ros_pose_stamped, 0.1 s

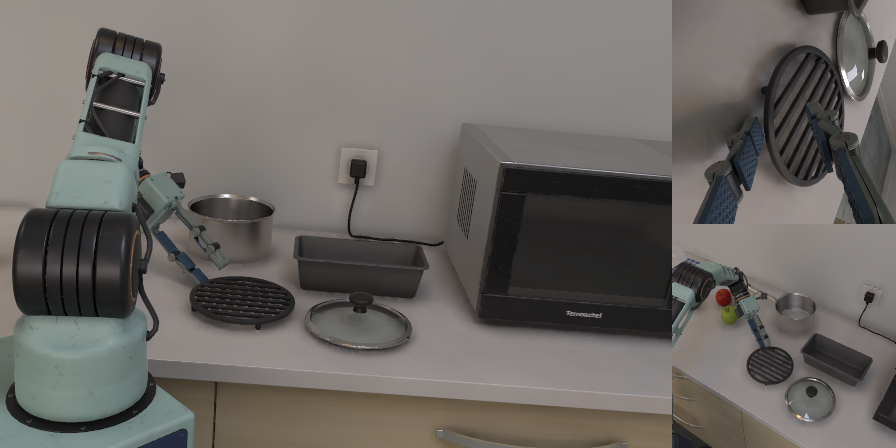R 440 333 45, 30 -71 -63, 25 -58 77, 46. Camera -295 -630 537, 70 64 -31, 69 -72 9
pose: {position: {x: 0.4398, y: 0.3334, z: 0.0450}, orientation: {x: 0.886, y: 0.179, z: 0.086, w: 0.419}}
gripper: {position: 0.0459}

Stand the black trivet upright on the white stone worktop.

pose: {position: {x: 0.4335, y: 0.3485, z: 0.0440}, orientation: {x: 0.909, y: 0.181, z: 0.072, w: 0.368}}
gripper: {position: 0.0457}
